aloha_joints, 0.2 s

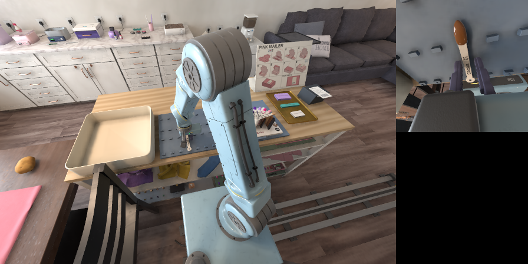R joints -28 25 -8 126 -2 35 6, 428 148 36, -1 0 -100, 1 -100 0, 22. Torso joints 427. Camera 14 170 608, 61 -13 -78, -20 -98 0
[-0.489, 0.432, -0.133, 2.197, -0.032, 0.606, 0.096, 0.30, 0.427]

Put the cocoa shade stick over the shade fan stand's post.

[-0.483, 0.437, -0.132, 2.202, -0.026, 0.593, 0.094, 0.00, 0.427]
